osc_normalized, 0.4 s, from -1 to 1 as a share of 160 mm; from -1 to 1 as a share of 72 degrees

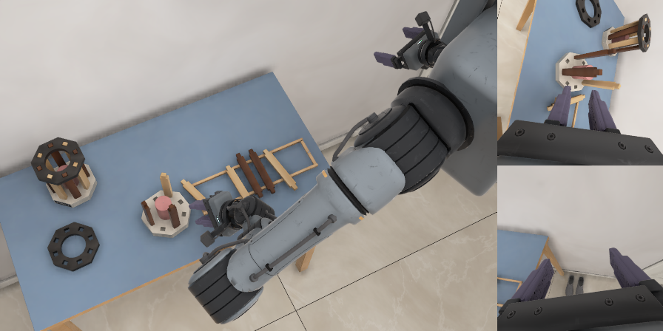R 317 -263 287, 77 -14 -62, -6 -99 15, 94. L 366 381 165, 66 22 -72, 75 -24 62, 32. Base. Camera -79 687 1493, 30 -33 -90, -70 -71 2

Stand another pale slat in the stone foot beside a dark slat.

[0.000, 0.000, 0.000, 0.000, 0.000, 0.000, -1.00, -0.008, -0.111, -0.101, -0.280, -0.119, 0.293, 0.33, 0.000, 0.000, 0.000]
